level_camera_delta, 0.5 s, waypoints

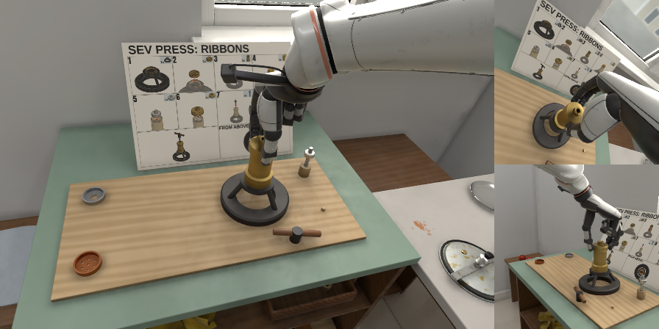R 72 385 509, -1 100 -1, -10 1 100, 52, tips 21 28 176, 34 101 178, 9 101 177, -14 61 79, -31 59 72. Camera 559, 7 65 75, 99 -10 0

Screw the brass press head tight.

R500500500500571498485t503520496i499489497m500492498r500500500l501500500
